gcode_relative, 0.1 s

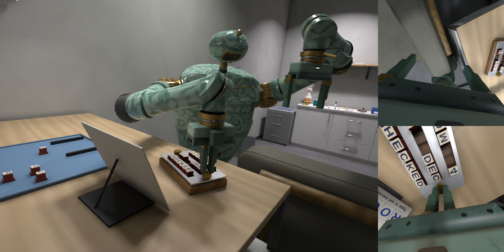R 585 -171 59, 0 0 -100, -17 98 0, 12. L 512 142 232, 0 0 -100, 0 -100 0, 110. Base. Camera 1079 -330 301, -95 20 -24, 19 98 6

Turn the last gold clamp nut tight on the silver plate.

T1 G91 G1 X0.0 Y-0.8 Z3.0 A0.0 B0.0 C0.0 S11.9
